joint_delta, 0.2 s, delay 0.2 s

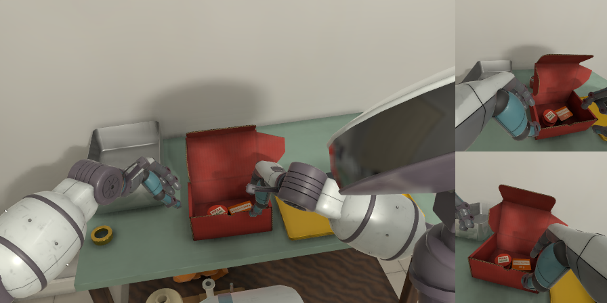R joints 66 22 -55 116 8 -83 76, 711 83 127, 23 32 -92, 97 -15 19, 28, tips 22 25 154, 22 91 155, 8 54 94. L joints 70 68 -49 109 74 -44 50, 731 282 169, 2 -58 -82, -100 -5 1, 41, tips 22 -27 153, 30 -88 155, 6 -89 154. Torso joints 445. Base. Camera -79 212 883, 80 -7 -60, -14 -99 -7

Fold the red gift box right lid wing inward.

R462560591555508482597499t500500500i500500500m500500499 L518429456596218365645472t502477495i499517496m500510498 B500500500
